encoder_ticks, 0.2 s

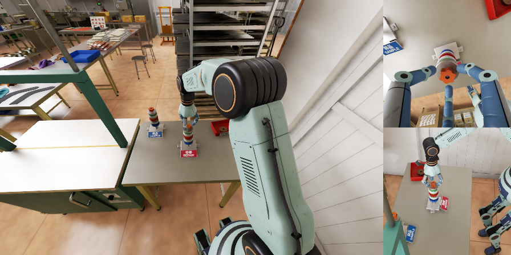R joints -2 28 84 0 61 158, 539 20 203, -1 1 -100, -91 -41 0, 48, tips 0 -33 146, 30 12 147, -25 19 146. Torso joints 268. Base. Camera 49 182 718, 65 -24 -72, -35 -94 0
2025,2363,3003,2049,2737,3843,48,0,-33,146,30,12,147,-25,19,146,268,0,0,2048

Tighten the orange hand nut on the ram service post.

2027,2338,2986,2049,2778,3840,76,0,-46,147,40,22,146,-40,24,146,268,0,0,2048
